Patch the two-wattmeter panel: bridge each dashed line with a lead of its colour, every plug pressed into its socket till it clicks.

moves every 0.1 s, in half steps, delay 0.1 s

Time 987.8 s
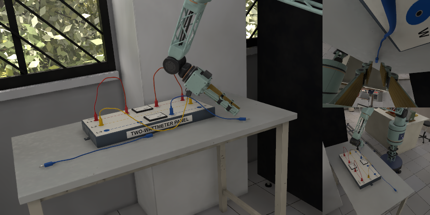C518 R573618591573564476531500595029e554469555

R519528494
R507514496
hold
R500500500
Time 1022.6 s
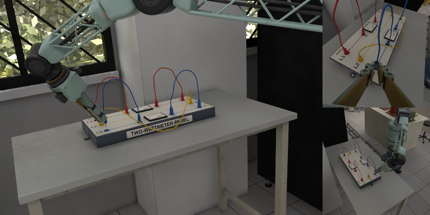C518 R428602557541581543572500431011e498491487

R500508500
R501514499
R501516499
R499514499
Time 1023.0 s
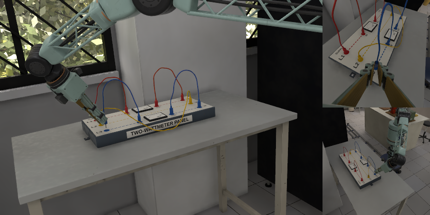C518 R428603557541581542572500431011e498492487

R499514499
R500514500
R501516501
R500518500
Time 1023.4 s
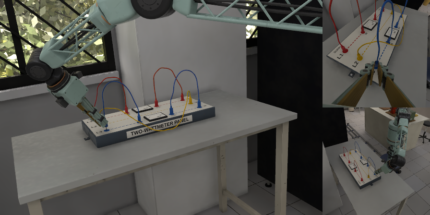C518 R428606557541581543572500431011e497494487

R500516500
R500512500500500500500
hold
hold
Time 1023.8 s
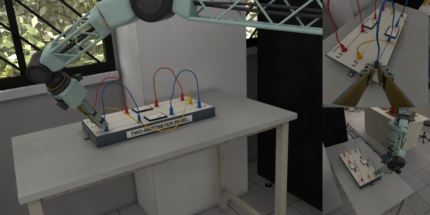C518 R428608557541580543572500430011e497496487

R501516501497500503500
R503528503
R503536503496500504500
R503540503
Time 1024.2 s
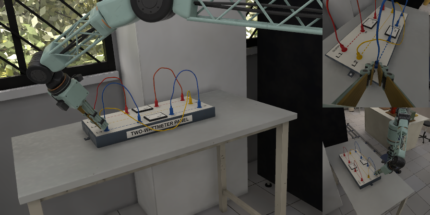C518 R428609557541580543572501430011e497496487

R503534503
hold
R501524501
R501514501497500503500
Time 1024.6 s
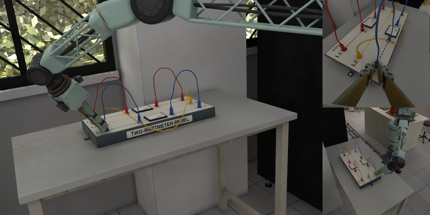C518 R428610557541580543572501430011e496497487

R500506500499500501500
R500500500
hold
hold
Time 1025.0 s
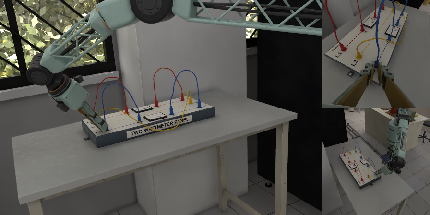C518 R428610557541580543572501430011e497496487

R500500500500500500518
hold
hold
hold
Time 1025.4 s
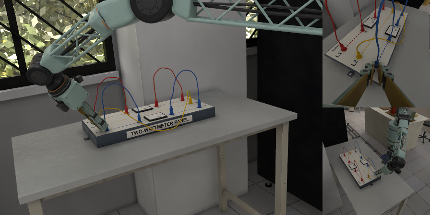C518 R428610557541580543572501430012e497496486

hold
hold
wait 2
R496490496
R489478488
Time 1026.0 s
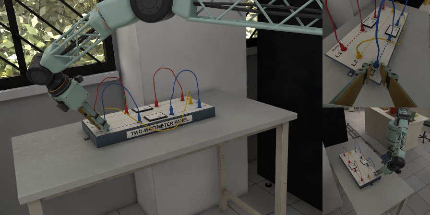C518 R428610557541580543572501430029e497496487

R483460475
R481450464
R484436450
R489430437
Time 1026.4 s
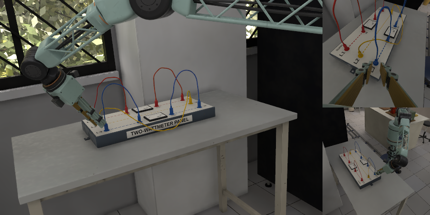C518 R425603553541581543572501430030e496493483

R501432426
R511438426499500499500
R518448430
R520460439
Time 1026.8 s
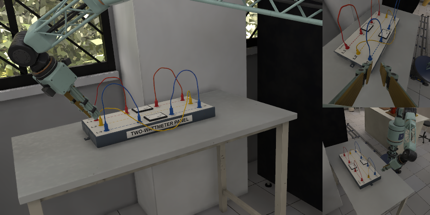C518 R425589538540580544573502431030e498478474

R518476454
R514484471
hold
R503500497
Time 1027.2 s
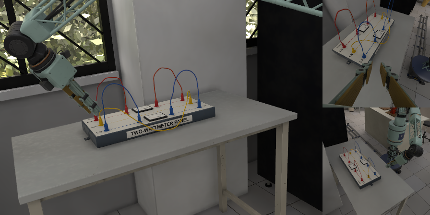C518 R428582528540580544573502431030e501467468

hold
hold
hold
hold
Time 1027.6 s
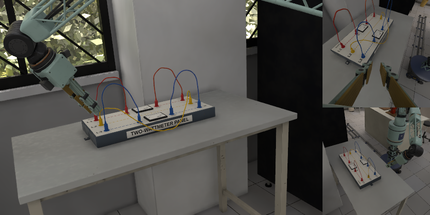C518 R429582527541581543572501431029e501467468

R500500500
hold
hold
hold
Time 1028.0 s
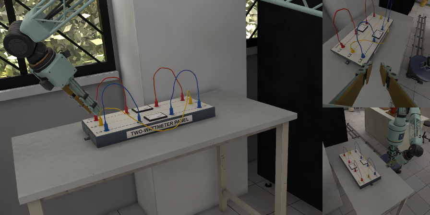C518 R429582527541581543572501431029e500468468

hold
hold
hold
hold
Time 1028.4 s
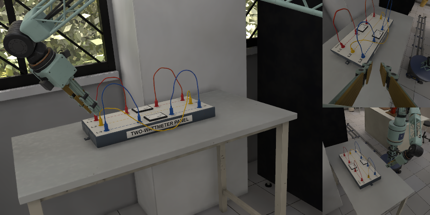C518 R429582527541581543572501431029e500468468

done
